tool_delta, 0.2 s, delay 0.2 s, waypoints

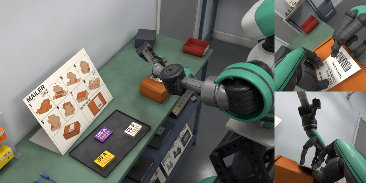R 162 1062 1362, -75 41 52, -25 -90 35, 20, tips 15 21 124, 16 67 125, 7 43 74, -10 41 65, -22 39 59. L 101 1078 1405, -1 100 0, -59 0 -81, 36, tips 16 -21 124, 21 -72 125, 4 -72 125, -12 -73 122, -27 -75 109. Base. Camera 2043, 0 65 76, 100 1 0

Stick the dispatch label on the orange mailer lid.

R500492458500500500498t501502500i500500500m500500500r500499501l500500501 L500502503500500499502t499499500i500500500m500497501l500500500 B500500500
